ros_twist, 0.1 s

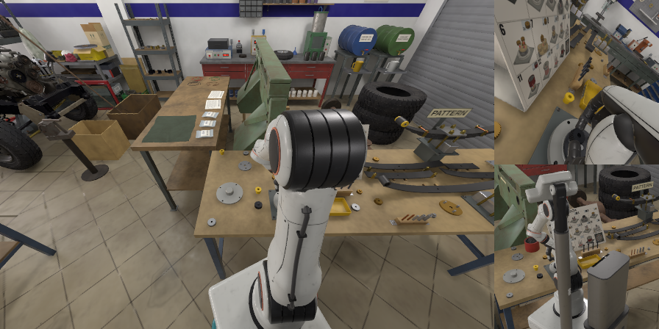R 392 -272 60, 1 0 -100, -49 -87 -1, 8, tips 25 46 154, 25 87 156, 9 64 90, -14 60 80, -31 59 72. Base. Camera 16 121 720, 66 -31 -69, -42 -91 0

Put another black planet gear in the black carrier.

twist: {linear: {x: 0.000, y: 0.001, z: -0.033}, angular: {x: 0.00, y: 0.00, z: 0.00}}
gripper: {position: 0.000}
thumb: {thumb_x: 0.000, thumb_y: 0.000, thumb_z: 0.000}
index: {index_x: 0.000, index_y: 0.000, index_z: 0.000}
middle: {middle_x: 0.000, middle_y: 0.000, middle_z: 0.000}
ring: {ring_x: 0.000, ring_y: 0.000, ring_z: 0.000}
little: {little_x: 0.000, little_y: 0.000, little_z: 0.000}
cmd_vel: {linear: {x: 0.000, y: 0.000}, angular: {z: 0.00}}
